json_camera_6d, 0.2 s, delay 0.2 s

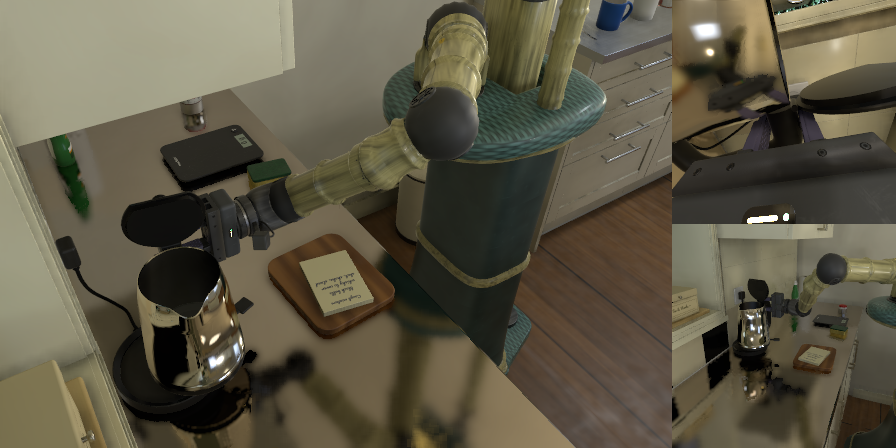R -269 37 929, -85 34 -40, 3 -73 -69, 35. Camera 880, 0 -75 -66
{"arm": {"position": [-0.269, 0.037, 0.929], "rotation": [0.530, 0.594, -0.606, 0.031, -0.727, -0.686], "gripper": 0.035}}

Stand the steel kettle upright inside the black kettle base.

{"arm": {"position": [-0.323, 0.032, 0.941], "rotation": [0.523, 0.579, -0.625, 0.013, -0.739, -0.674], "gripper": 0.000}}
